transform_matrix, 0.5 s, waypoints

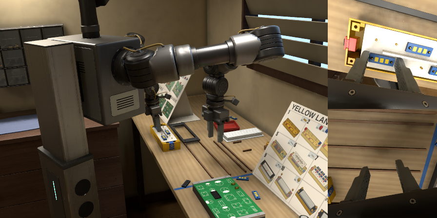R 371 -297 882, 0 1 -100, -20 -98 -1, 47. L 391 75 819, 11 -6 -99, -45 -89 0, 47. Base. Camera -565 -1069 1415, 62 71 -32, 74 -67 -6
right matrix: 0.979 -0.204 0.001 0.371 -0.204 -0.979 0.005 -0.297 0.000 -0.006 -1.000 0.882; gripper: 0.047
left matrix: 0.886 -0.450 0.111 0.391 -0.446 -0.893 -0.055 0.075 0.124 -0.001 -0.992 0.819; gripper: 0.047
base: 0.000 0.000 0.000

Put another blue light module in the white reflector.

right matrix: 0.942 -0.337 0.000 0.364 -0.337 -0.942 0.004 -0.375 -0.001 -0.004 -1.000 0.878; gripper: 0.058
left matrix: 0.928 -0.362 0.087 0.388 -0.359 -0.932 -0.045 0.109 0.098 0.010 -0.995 0.866
